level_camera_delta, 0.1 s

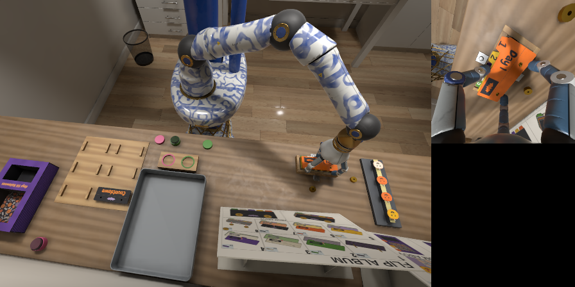R 380 702 288, -1 100 -1, -12 -1 -99, 80, tips 0 -34 147, 46 30 146, -46 30 147. Base. Camera 746, -2 88 48, 100 2 0

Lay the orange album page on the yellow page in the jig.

R499495498500500500503t500499500i501500500m499500500
